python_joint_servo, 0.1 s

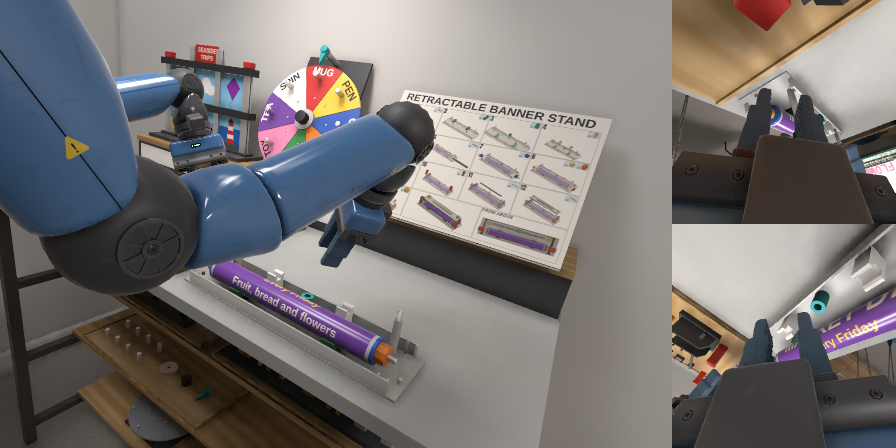R joints 12 23 87 28 -103 40, 593 -221 1024, 17 43 -89, -65 -63 -43, 27. L joints -5 30 74 29 -103 57, 600 58 1022, -4 -48 -88, 71 -64 31, 26. Torso joints 805. Base. Camera 106 -504 1258, 82 47 -32, 54 -83 15
right.servo_j([0.210, 0.398, 1.521, 0.487, -1.805, 0.695])
right.gripper.move(0.027)
left.servo_j([-0.096, 0.529, 1.296, 0.513, -1.791, 0.992])
left.gripper.move(0.026)
torso.move(0.805)
base.move(0.000, 0.000, 0.000)

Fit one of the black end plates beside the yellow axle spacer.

right.servo_j([0.104, 0.422, 1.501, 0.391, -1.758, 0.639])
left.servo_j([-0.093, 0.586, 1.224, 0.421, -1.794, 0.838])
